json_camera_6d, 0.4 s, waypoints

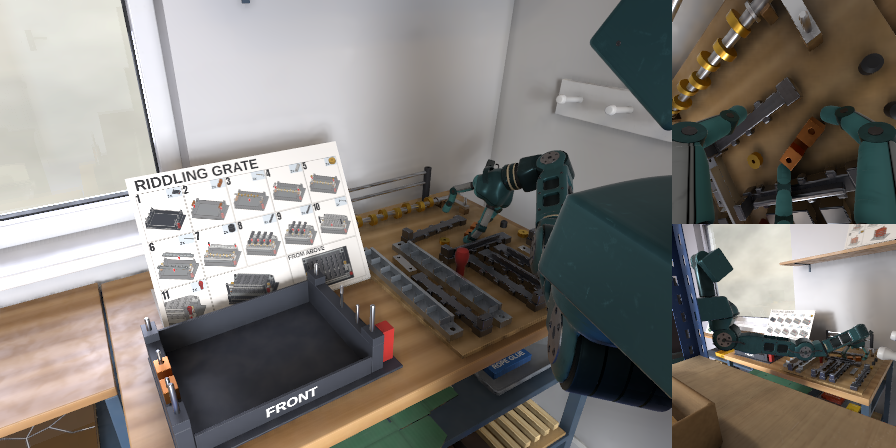R 320 -4 1121, -37 67 65, 74 63 -23, 96, tips 0 -57 153, 49 28 152, -48 28 152. Base. Camera 562, -1 -89 -46
{"arm": {"position": [0.320, -0.004, 1.121], "rotation": [0.564, -0.391, 0.727, 0.738, 0.633, -0.233], "gripper": 0.096, "thumb": [0.000, -0.057, 0.153], "index": [0.049, 0.028, 0.152], "middle": [-0.048, 0.028, 0.152]}, "base": [0.000, 0.000, 0.000]}

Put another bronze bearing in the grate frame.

{"arm": {"position": [0.320, -0.004, 1.121], "rotation": [0.565, -0.391, 0.727, 0.738, 0.633, -0.233], "gripper": 0.075, "thumb": [0.000, -0.049, 0.153], "index": [0.041, 0.024, 0.152], "middle": [-0.041, 0.024, 0.152]}, "base": [0.000, 0.000, 0.000]}
